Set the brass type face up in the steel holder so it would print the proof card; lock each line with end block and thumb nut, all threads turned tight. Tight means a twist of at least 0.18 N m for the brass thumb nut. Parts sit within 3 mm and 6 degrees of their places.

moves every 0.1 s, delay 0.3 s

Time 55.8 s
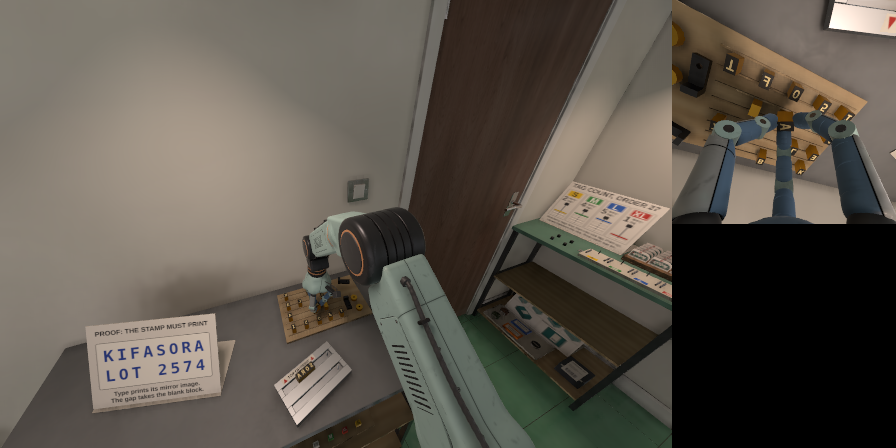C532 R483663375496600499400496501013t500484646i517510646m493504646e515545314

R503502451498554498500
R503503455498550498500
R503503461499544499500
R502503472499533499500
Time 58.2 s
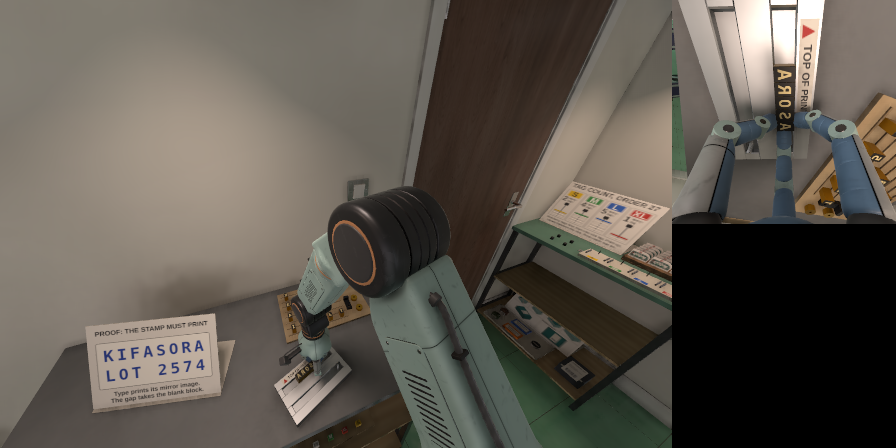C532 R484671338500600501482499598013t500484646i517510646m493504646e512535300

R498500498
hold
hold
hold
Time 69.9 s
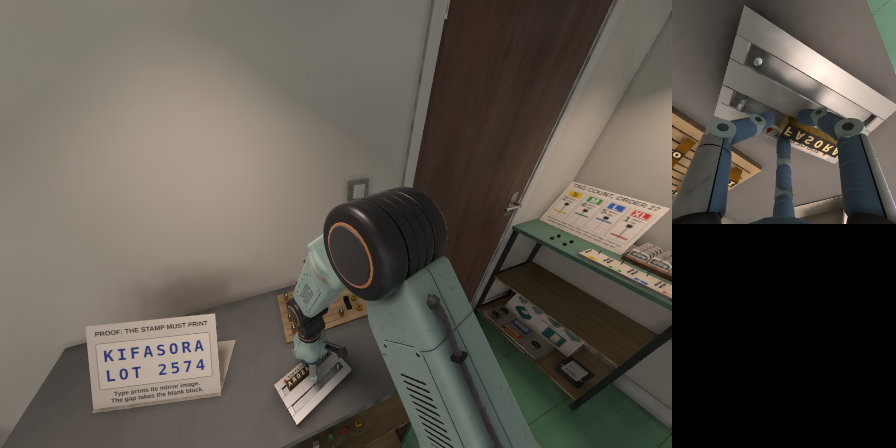C532 R482671337499600501423500436030t500478647i521512647m480511647e511535300

R500495501
R499490502500501500500
R496485507501503500500
R492483513501504499500
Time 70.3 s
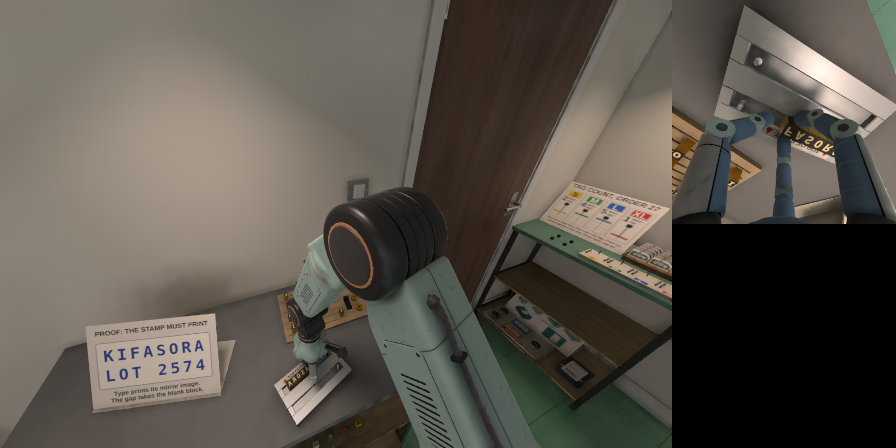C532 R482671337499600501423500436029t500478647i520511647m481511647e511534300

R487487523500507498500
R482493531500509498500
R478499537500511498500
R476502541501512497500
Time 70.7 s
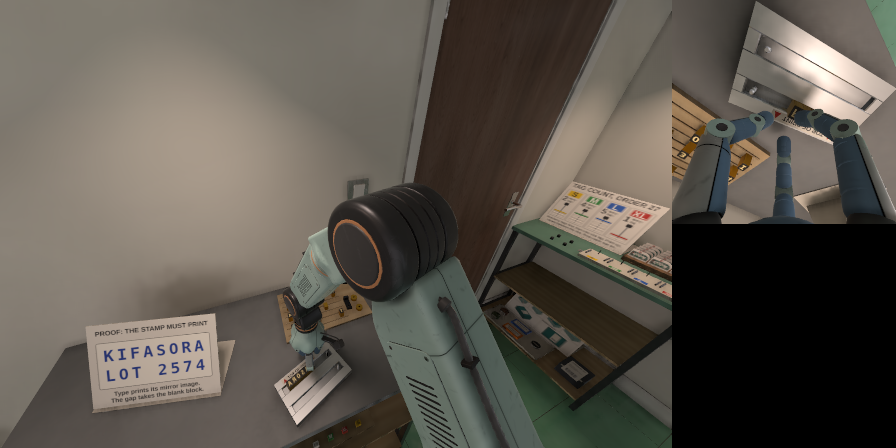C532 R478664343501600502419501441029t500478647i520511647m481511647e512534299

R478506539501512497500
R480507534502511498500
R485507525502507499500
R490506516501505499500
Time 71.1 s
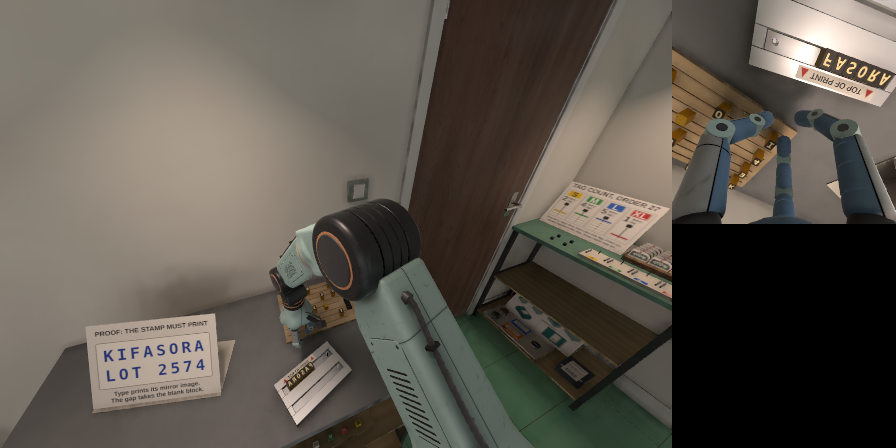C532 R469665359505600501410505456029t500478647i520511647m481511647e505544307

R495504508
hold
hold
R500500500
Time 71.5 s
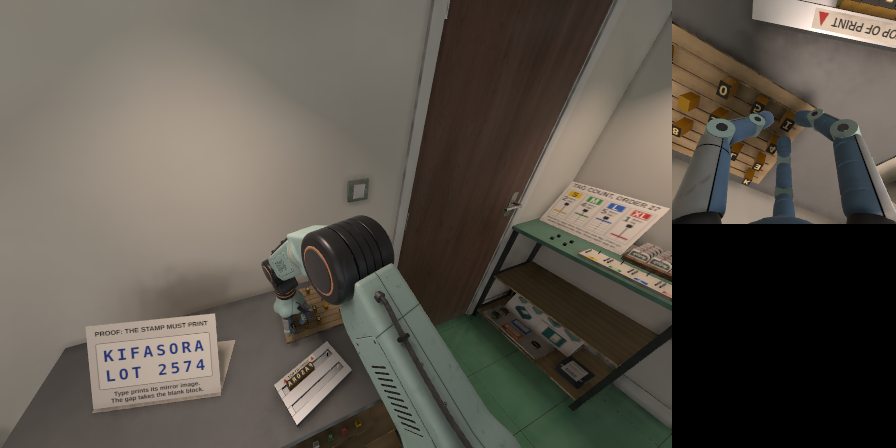C532 R464668367507600502407507464029t500478647i520511647m481511647e502551311

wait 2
R500502500
R499504500
R499506500
R500508500
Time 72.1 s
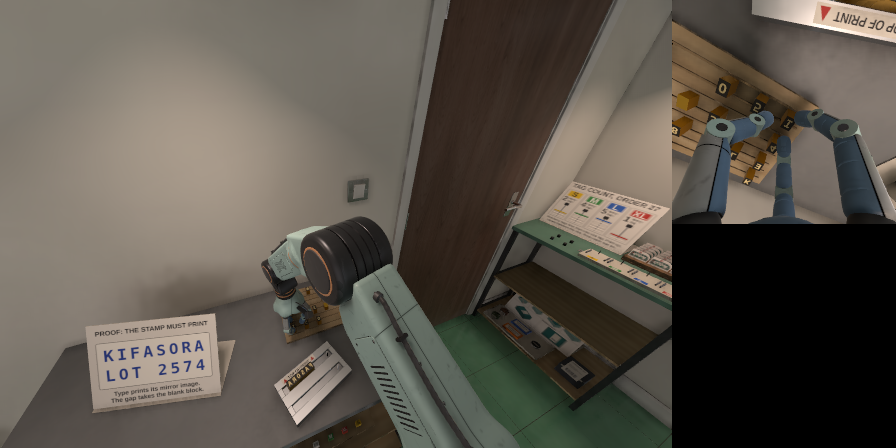C532 R464668367507600502407507464029t500478647i520511647m481511647e502551312

R500507500
R500506500
hold
hold
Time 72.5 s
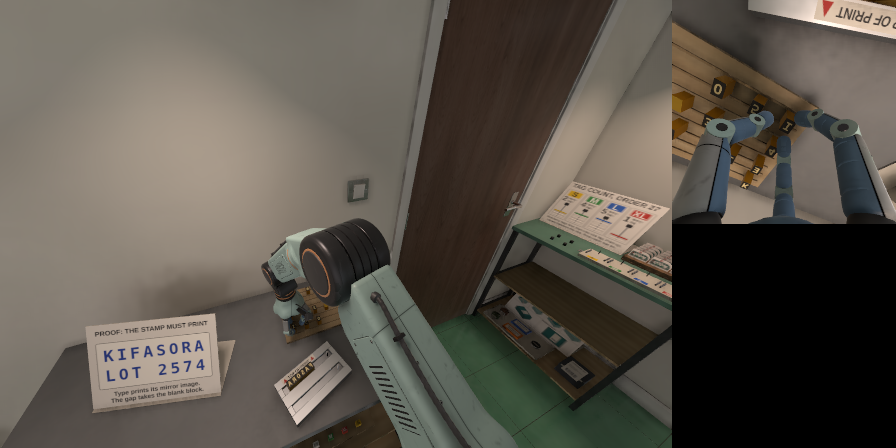C532 R464671367507600502407507464029t500478647i520511647m481511647e501553313

hold
Rt500505500i495497500m504498500
hold
Rt500505500i495497500m504498500
Rt500505500i499500500m501500500
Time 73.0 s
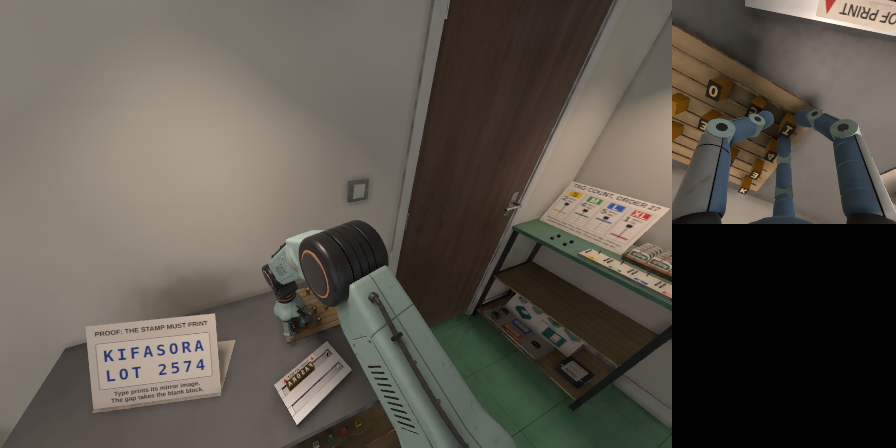C532 R464672367507600502407507464027t500479647i519511647m481511647e501553313

Rt500505500
Rt500505500
Rt500505500m500500499
Rt500505500i499500499
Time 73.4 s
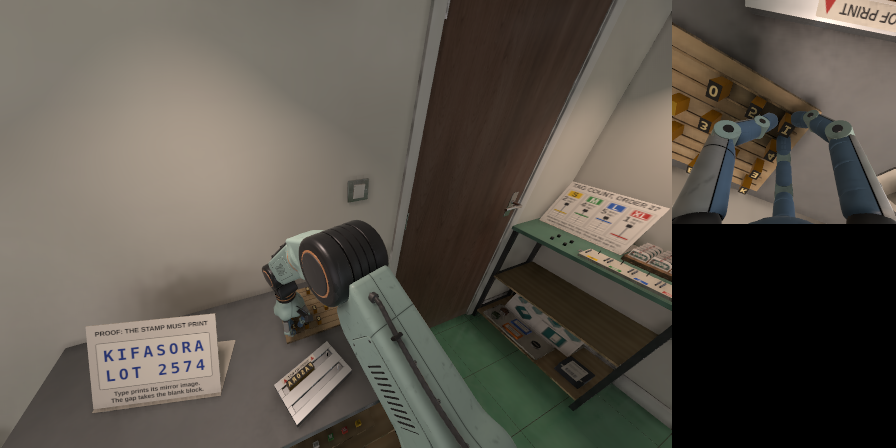C532 R464671367507600502407507464019t500486647i517509647m483510647e501553313

Rt500505500
Rt500501500i497499499m501500500
Rt500503497i492496496m507496497
Rt500507495i487493494m512493494
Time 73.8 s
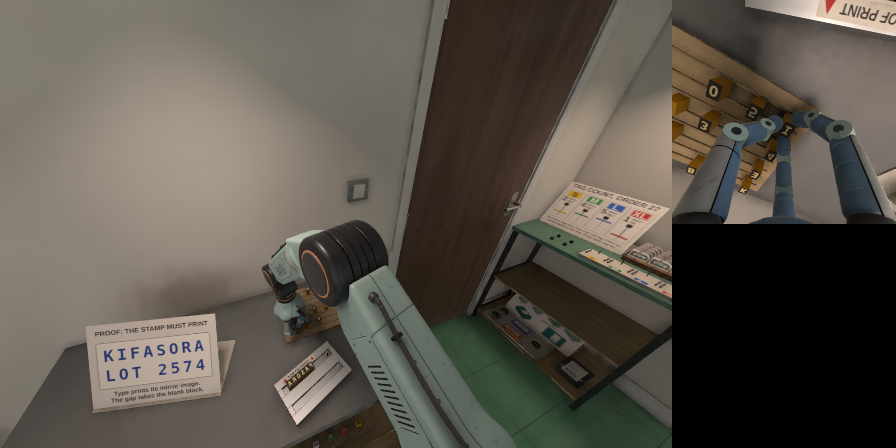C532 R464672367507600502407507464016t500491647i517509647m482510646e501553313

Rt500510494i485492492m514492493
Ri486493493
R500497500t500508496m513494494
R500492500
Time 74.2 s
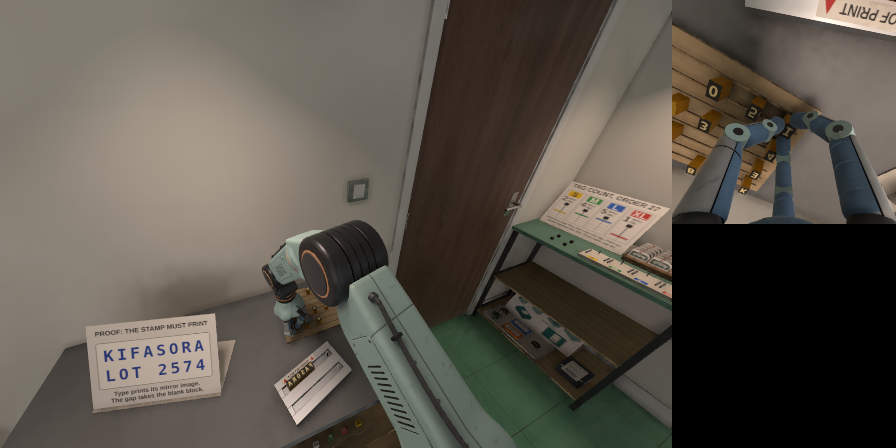C532 R464672367507600502407507464012t500493645i515508646m483508646e501553313

R501486498500499500500
R503481495500498501500
R508482489500496501500
R516488480499493501500
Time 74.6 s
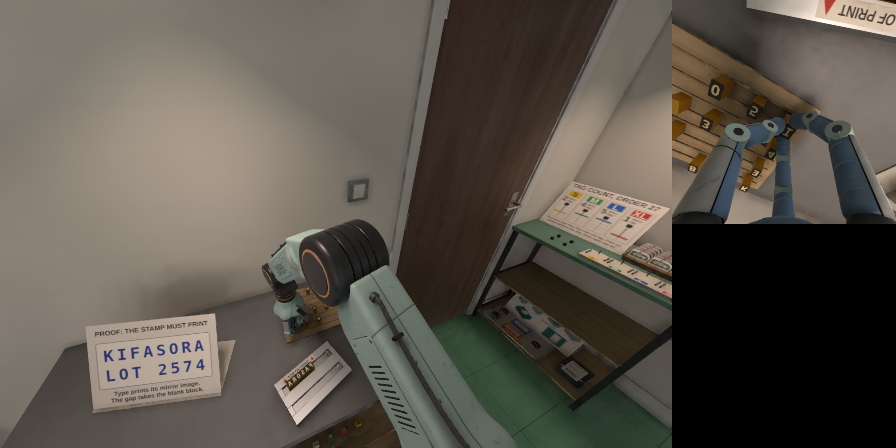C532 R464669367507600503407507463012t500493645i514508646m483508646e502551312

R523494471498490502500
R529498464498487502500
R531501461498485502500
R530503461498486503500
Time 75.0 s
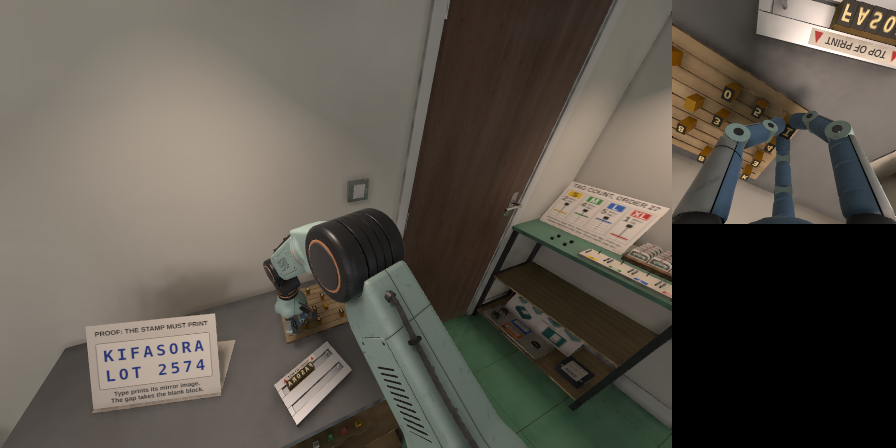C532 R470663359504600502411505454012t500493645i514508646m483508646e507542306

R524504469499489502500
R517503478499492501500m514495493
R510502487499495501500
R504501495
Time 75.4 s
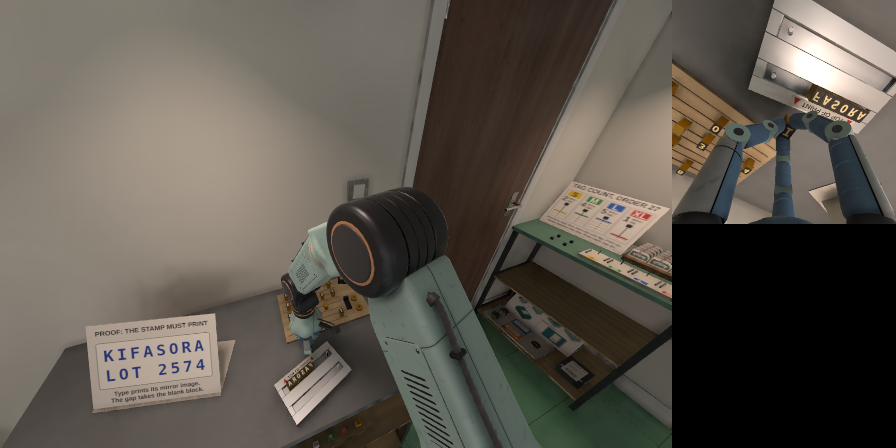C532 R481664344500600501421501439012t500493645i514508646m483508646e514532299

hold
R500500500
hold
hold
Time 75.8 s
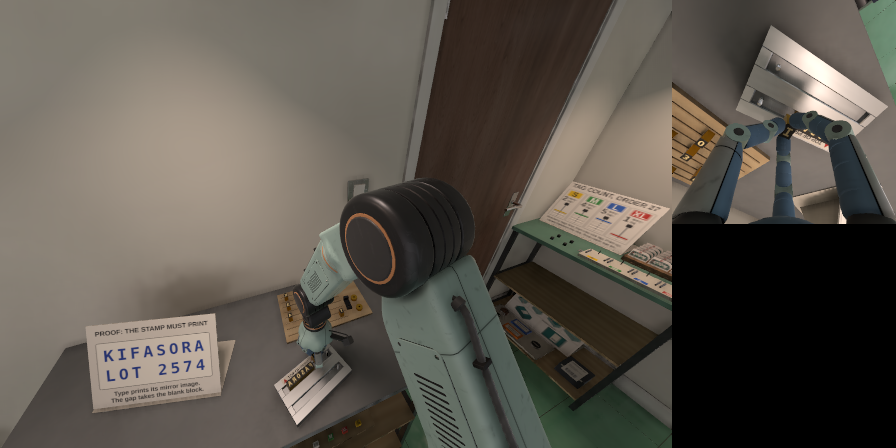C532 R485665340499600500425499434012t500493645i515507646m484509646e516531298

R500503500500500499500
R500506500500501498500
R500508500500501498500
R500509499
R500509499
R500508500
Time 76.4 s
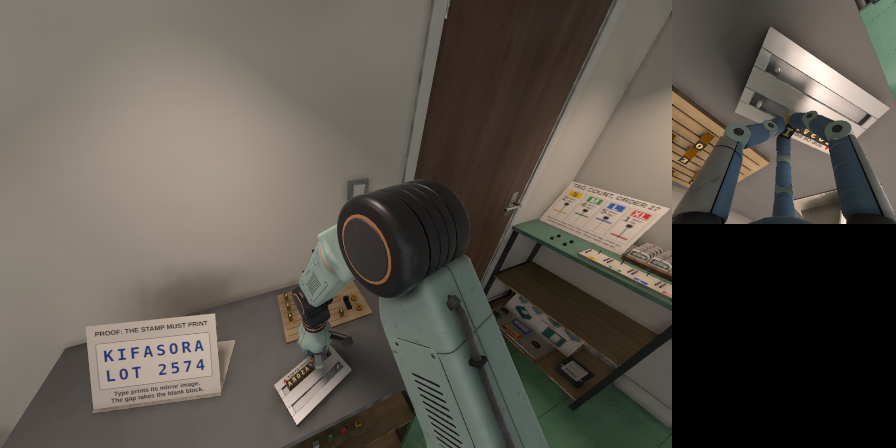C532 R485666340501600500425501434012t500493645i515507646m484509646e514533299

R500506500t500507497
R500505500
R498503498
R496501497
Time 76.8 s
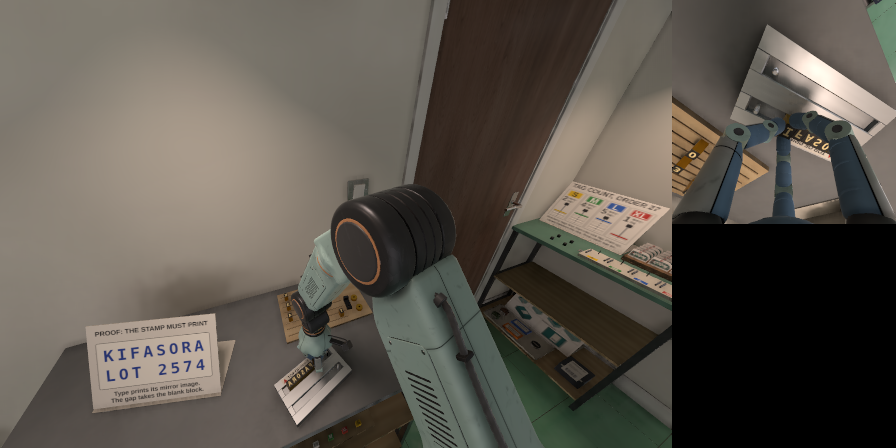C532 R485670339501600500425501434012t500493645i515507646m484509646e513534301

R494501495
R493500494
R495500495
R497500496
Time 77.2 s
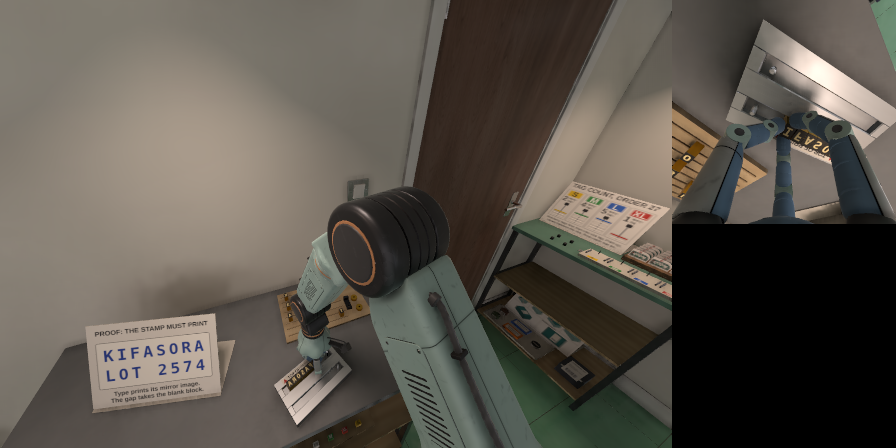C532 R483671338501600500425501434012t500493646i515507646m484508646e511535301

R498500498
hold
hold
Rt500505497i489495494m510495495
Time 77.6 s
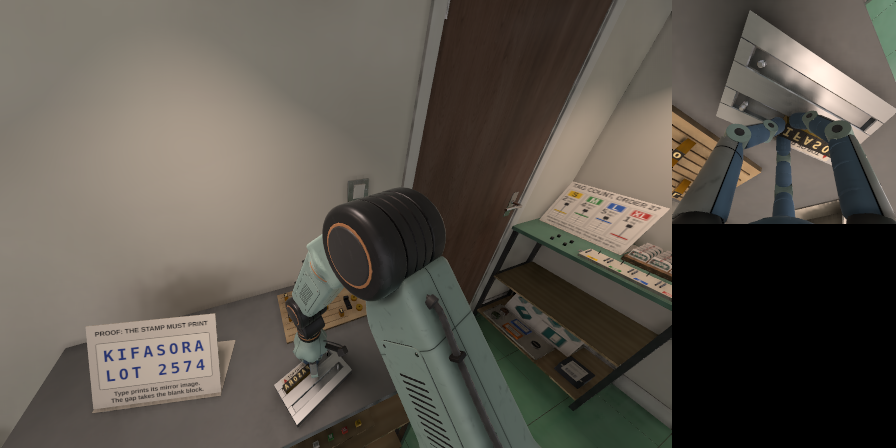C532 R482671337501600500425501434012t500493646i515507646m484509646e511535300

Rt500502499i496498498m504498498
Rt500499500i501501500m499501500
Rt500497500i503502500m497502500
Rt500495500i504502500m496503500
Rt500486500i506505500m493505500
Ri503503500m496503500
Rt500492500i500501500m501500500
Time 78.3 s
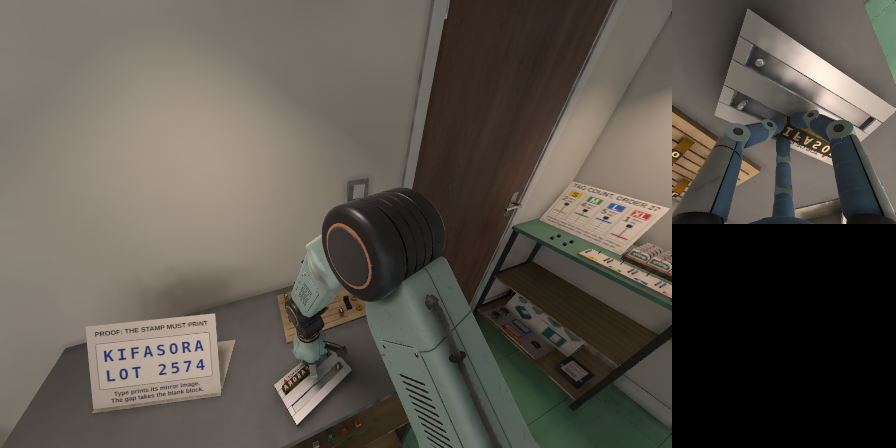C532 R482671337501600500425501434017t500491646i517509646m481510646e511535300

Rt500498501m504498501
hold
hold
hold
